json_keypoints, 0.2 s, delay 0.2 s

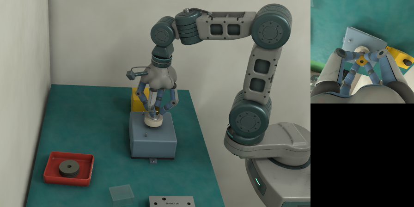R 484 -107 143, 0 0 -100, -41 -91 0, 24, tips 0 -22 156, 20 0 156, 0 21 156, -23 0 156. Base. Camera 680 956 870, -15 -82 -55, -99 11 11
{"arm": {"points": [483.8, -106.4, 263.3, 492.9, -86.5, 143.3, 475.1, -126.6, 143.3], "thumb": [0.0, -22.3, 155.5], "index": [20.2, 0.0, 156.3], "middle": [0.0, 20.6, 156.2], "ring": [-22.8, 0.0, 156.2]}, "base": [0.0, 0.0, 0.000]}

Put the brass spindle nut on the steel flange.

{"arm": {"points": [484.5, -106.3, 263.1, 498.4, -102.8, 143.1, 470.4, -110.2, 143.1], "thumb": [0.0, 4.6, 139.7], "index": [-19.8, -1.0, 125.3], "middle": [0.0, -23.4, 121.2], "ring": [18.2, -1.0, 126.2]}, "base": [0.2, 0.0, 0.000]}
